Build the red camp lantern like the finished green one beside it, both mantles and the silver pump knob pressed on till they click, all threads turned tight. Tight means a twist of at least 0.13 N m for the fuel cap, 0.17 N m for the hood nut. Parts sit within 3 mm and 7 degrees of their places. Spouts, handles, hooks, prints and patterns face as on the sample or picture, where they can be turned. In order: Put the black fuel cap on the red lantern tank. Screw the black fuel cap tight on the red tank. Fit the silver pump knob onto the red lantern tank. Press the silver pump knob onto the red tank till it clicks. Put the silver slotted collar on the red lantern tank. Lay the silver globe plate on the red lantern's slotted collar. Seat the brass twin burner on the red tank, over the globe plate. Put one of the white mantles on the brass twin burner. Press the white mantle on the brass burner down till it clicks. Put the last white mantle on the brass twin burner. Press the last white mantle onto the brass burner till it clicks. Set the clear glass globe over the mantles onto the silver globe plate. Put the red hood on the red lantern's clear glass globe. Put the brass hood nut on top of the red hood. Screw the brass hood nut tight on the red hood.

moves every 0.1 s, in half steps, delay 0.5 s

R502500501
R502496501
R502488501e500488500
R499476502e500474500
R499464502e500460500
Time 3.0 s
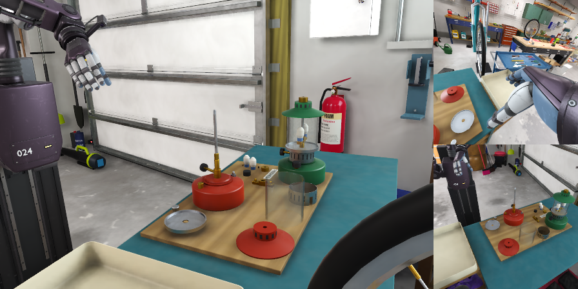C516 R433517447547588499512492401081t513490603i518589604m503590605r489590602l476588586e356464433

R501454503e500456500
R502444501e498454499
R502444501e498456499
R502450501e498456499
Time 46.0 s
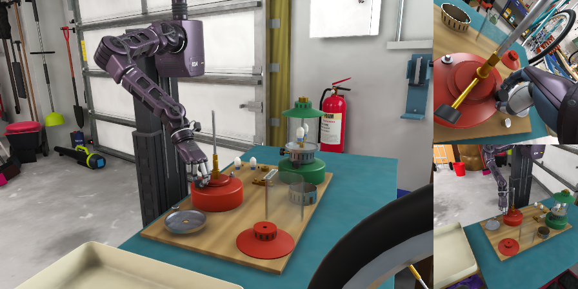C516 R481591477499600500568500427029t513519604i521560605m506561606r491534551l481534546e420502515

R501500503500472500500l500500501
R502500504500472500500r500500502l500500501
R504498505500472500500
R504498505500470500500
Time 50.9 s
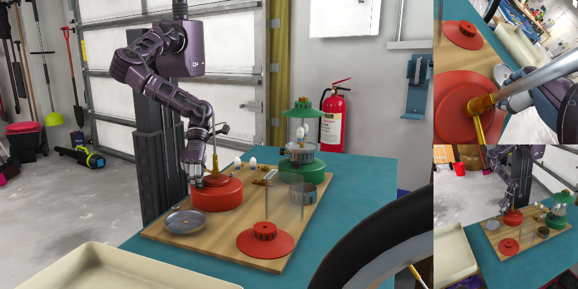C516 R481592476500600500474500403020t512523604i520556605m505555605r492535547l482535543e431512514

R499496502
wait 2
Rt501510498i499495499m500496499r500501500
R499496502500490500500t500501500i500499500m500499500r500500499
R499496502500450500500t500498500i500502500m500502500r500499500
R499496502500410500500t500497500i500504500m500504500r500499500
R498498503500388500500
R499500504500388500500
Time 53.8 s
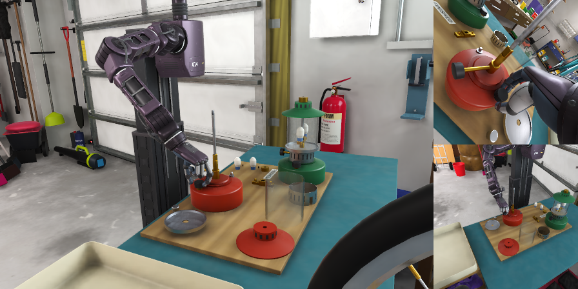C516 R481591476500600500597500476029t512519604i520561606m505561606r492534555l482533550e422504515

hold
R502500501
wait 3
R502500501500502500500t500505500i500494500m500494500
R502500501500506500500
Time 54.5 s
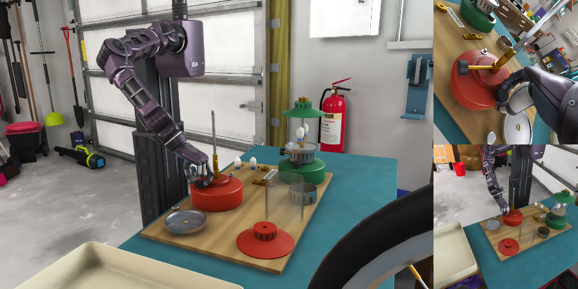C516 R481591476500600500598500480029t512519604i520561606m505561606r492534555l482533550e422505515

R501498503500514500500i500494500m500494500
R501498503499520502500t501500500i500498499m500498499
R499498502499524502500t501507499i500495499m500496498r500500499
R499498502500526500500t502514496i499492497m500493496r500500498l501500498
R501498503500526500500t502518494i498490497m500491496r500500497
R501498503500526500500i498489497
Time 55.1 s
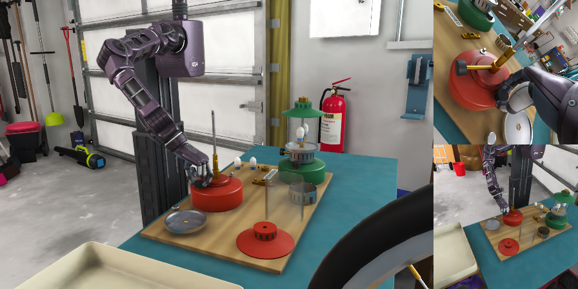C516 R481591476500600500596500473023t512522605i520557606m505557606r492534555l482533550e422504515

R502496504500526500500r500500498l501500498
R501496506500526500500r500500498
R501496506500528500500r500500498l500500498
R501496506500536500500
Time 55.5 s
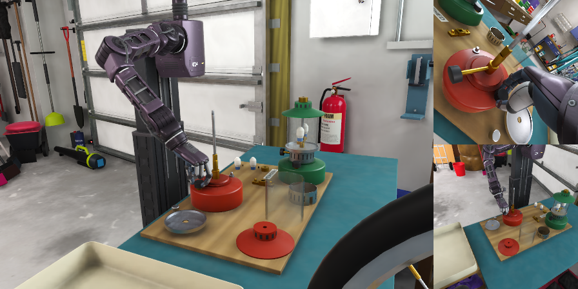C516 R481592476499600500590501457020t513524604i520556605m505556605r492534553l483533548e422503515

R502496504498546499500r500500498l500500498
R502496501498552499500
R502496501498552499500
R502496501498562499500r500501498l500501499
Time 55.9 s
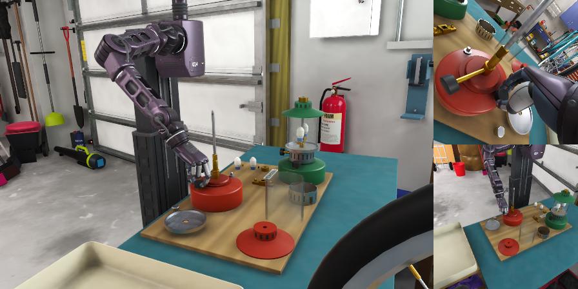C516 R481592476499600501581501441020t512524604i520556606m505556605r492533551l483533546e421502515

R502496501498586499500
R502496501498604499500
R502496501500608500500e548538493
R502496501499592502500t503517495m499492498r499501499l500501499
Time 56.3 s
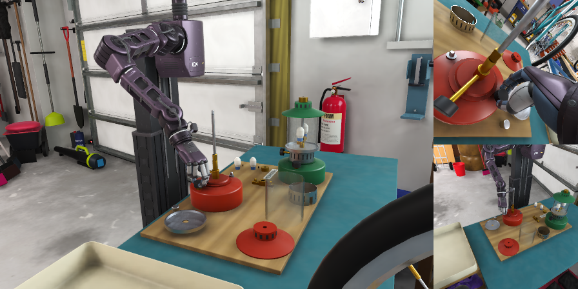C516 R481592476499600500555501416020t512523604i520556606m505556605r492533549l483533544e421503515

R502494501499552502500
hold
hold
R498496503500500500500
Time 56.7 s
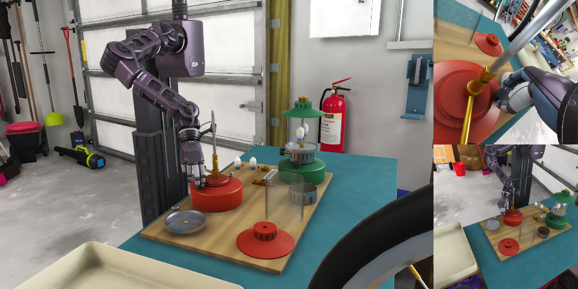C516 R481592476500600500489500401020t512523604i520556606m505555605r492534548l482534544e427509514

R501496503t502515496i499492498m500494498r500501500
R501496503500498500500t501506499i499497499m500498499
R501496503500494500500t500499500i500501500m500501500r500499500
R501496503500460500500t500497500i500503500m500503500r500499500
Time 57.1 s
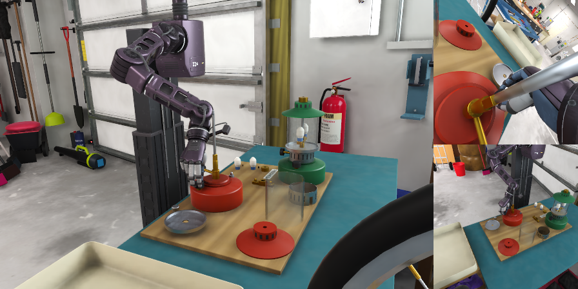C516 R481592476500600500475500403020t513523604i520556606m504555606r491535547l482535543e431512514

R501498503500418500500t500496500i500504500m500504500
R498498503500390500500
R498500503502384501500m500503500r500500501l500500501
R498500503500406500500r500498502l500500502
R499500502501440498500r500499505l500499502
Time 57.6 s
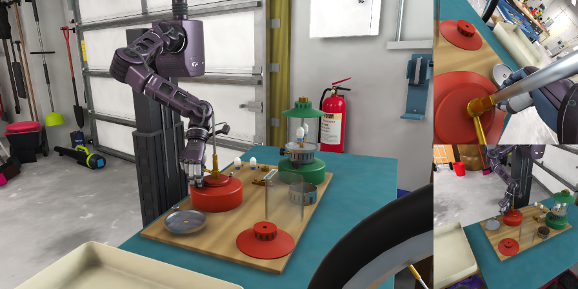C516 R481591476500600500479500402023t513521604i520557606m504556606r492535547l482535543e429510514

R501500503500460500500m501500500l500498505
R502498501500466500500r500500503l500499503
R501500503500468500500r500500502l500500503
R499500502500468500500r500500502
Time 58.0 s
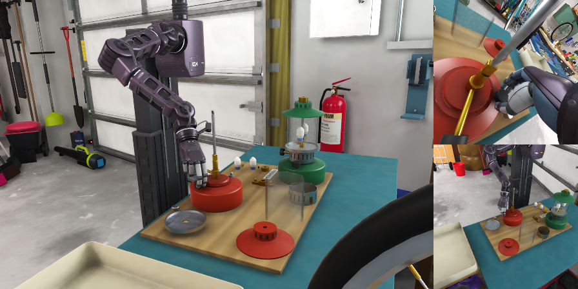C516 R481591476499600500554500416030t513518604i520561606m504561606r492534548l482535544e422503515

R499500504502468501500
R501500503500470500500r500500502l501500501
R502498501500472500500
R501498503500474500500
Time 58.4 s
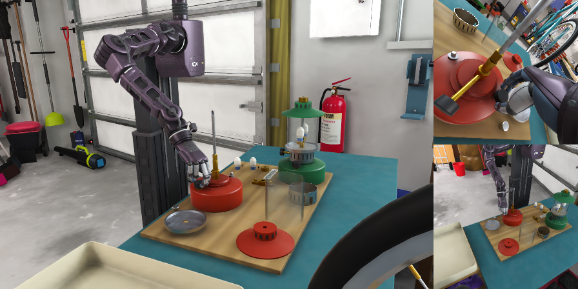C516 R481591476499600500572500431030t513518604i520561606m505561606r492533552l482533547e421502515

R502498504500476500500l500500501
R501500506500476500500
R502498504500476500500
R504498505500474500500
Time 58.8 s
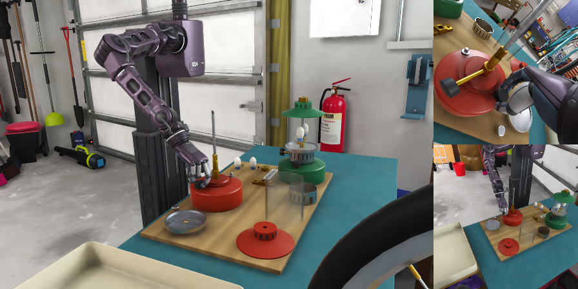C516 R481592476499600500585501448030t513518604i520561606m505561606r492533555l482533549e422502515

R502498504500474500500
R502498504500478500500
R503498502498486499500
hold
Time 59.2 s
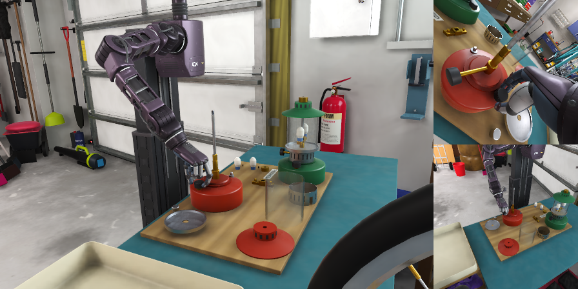C516 R480592476499600500594501465030t513518604i520561606m505561606r492533555l482533550e422503515

hold
Rt500501500i500497500m500498500
R501498503500502500500t500505500i500494500m500494500
R501498503500506500500i500494500
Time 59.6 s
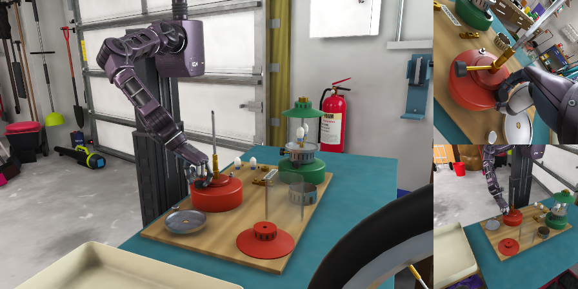C516 R481591476500600500598500479030t513518604i520561606m505561606r492533555l482533550e423505515

R501500503502514501500t500505500i500493499m500494499
R499500502501520503500t500502500i500499499m500499499
R499498502499524502500t501506499i499495499m500495498
R499498502497524501500t502513496i498492498m500492497r500500498l500500498
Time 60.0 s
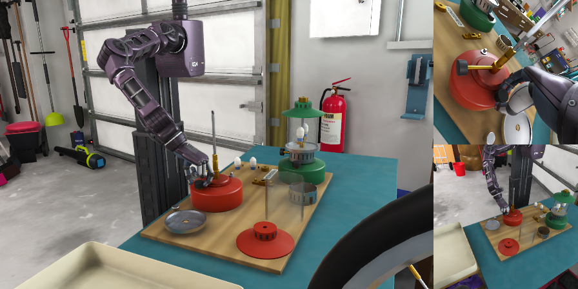C516 R481591476500600500598500479025t513520604i520557606m505558606r492533555l482533550e423505515

R499498502500524500500t502518494i498489497m499489496
R499498502500524500500r500500497l501500498
R501498503500526500500t501516495i498489497l501500498
R501498503500526500500r500500498
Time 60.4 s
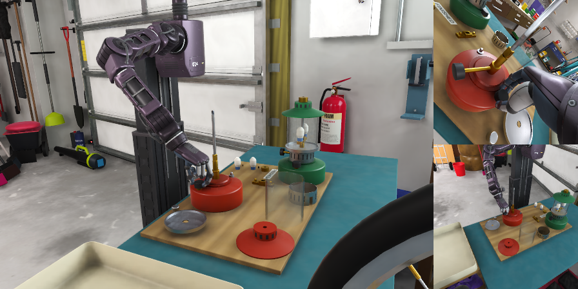C516 R481592476499600500595501467022t512522605i521556606m506557606r492533555l482533550e422503515

R499498504500524500500r500500498l500500498
R499498504500530500500
R501498503500540500500r500500498l500500498
R501498503498548499500
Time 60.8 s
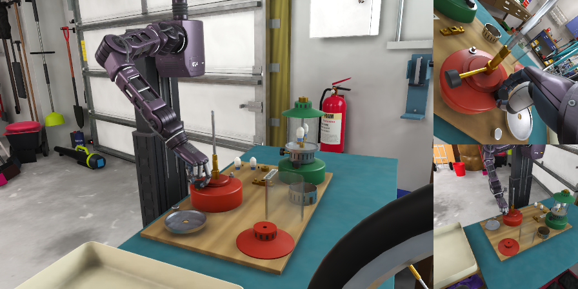C516 R481592476499600500588501452020t513523604i520556606m505556605r492533552l482533547e422502515

R502496501498550499500
R502496501498552499500r500501498l500501498
R502496501498570499500
R502498501498596499500
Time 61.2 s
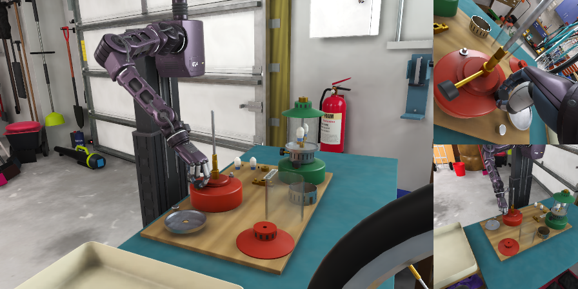C516 R481592476499600501576501435020t512523604i520555606m505556605r492533550l482533545e421502515

R502496501500608500500
R502496501500606500500m500492497r500501499l500501500
R502496501499576502500e541530496
R501496503
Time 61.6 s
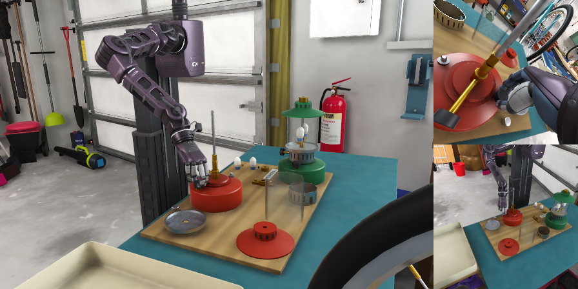C516 R481592476500600500536500407020t512522604i520555606m505555605r492534548l482534543e422504515

R499496502500508500500
Rt502517495r499501500
hold
Rt501512497i499494498m500494498r500501500
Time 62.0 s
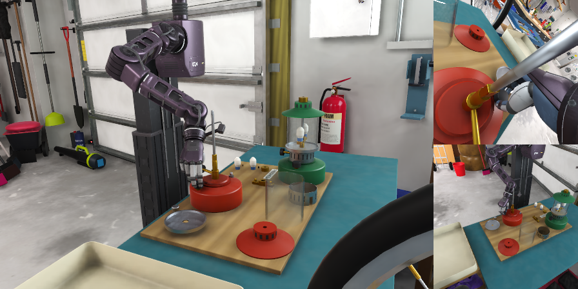C516 R481592476500600500478500402020t512522604i520555606m505555606r492535547l482535543e430511514

R501496503499498502500t500503500i500499500m500499500r501500500
R501496503500484500500t500499500i500502500m500502500r501499500
R501498503500442500500t500497500i500504500m500504500r500499500
R499498502500404500500t500496500i500504500m500504500
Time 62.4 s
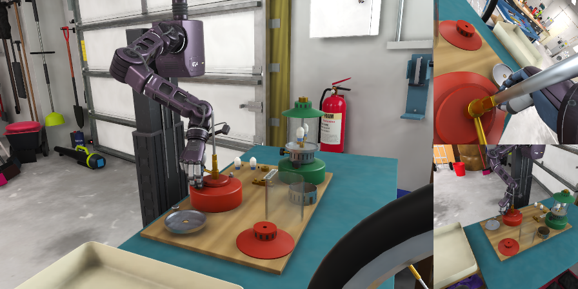C516 R481592476500600500475500403020t512522604i520554606m505555606r491535547l482535543e431511514

R498500503500384500500m500503500
R498500503502390501500
R499498502500420500500t501500500i500502500r500499502l500499501
R501498503500450500500r500499505l501498503
R502500504501466498500r500500504l501497504
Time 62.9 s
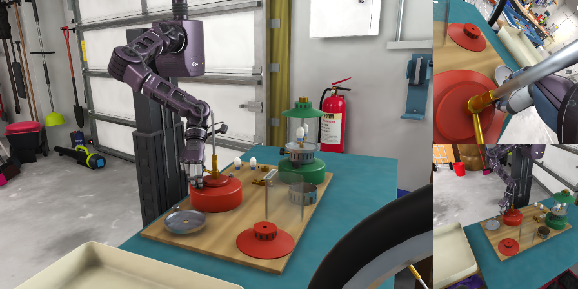C516 R481591475499600500500500400026t512519605i520557606m505558606r492535547l482535543e426507514

R501500503501470498500r500500503l500499504
R499500502500470500500i500499500r500500502
R499500502500470500500l500500502
R501500503500470500500r500500502
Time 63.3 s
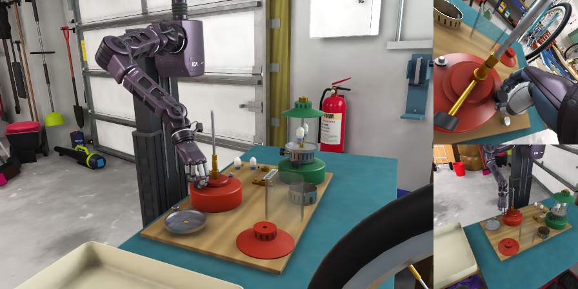C516 R481591476499600499561500421030t512517605i520560606m505561606r492534548l482535544e421502515

R501498503500470500500l500500501
R501498503499472502500m501500500r500500502l500500501
R501498503499476502500
R502500504500476500500
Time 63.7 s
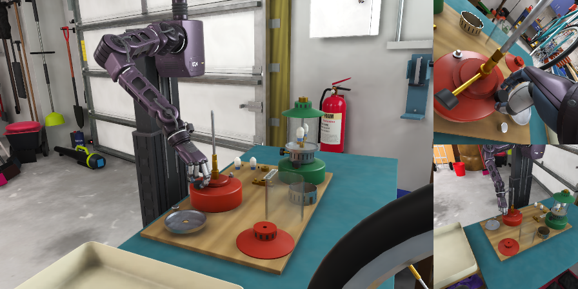C516 R481591476499600500577500436030t513518605i520561606m505561606r492534553l482533548e421502515

R504498505500476500500
R504498505500476500500
R504498505500476500500
R502498504500476500500
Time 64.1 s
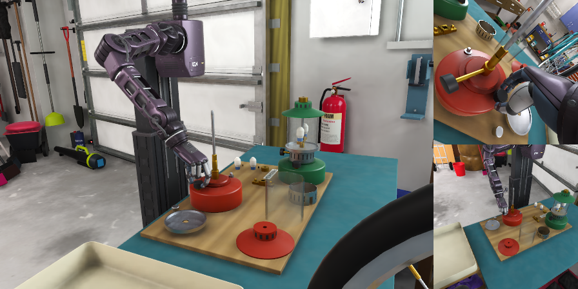C516 R480591475499600500588501452030t513518605i520560606m505561606r492534555l482533549e422502515

R502498504500476500500
R502498501500484500500
hold
hold
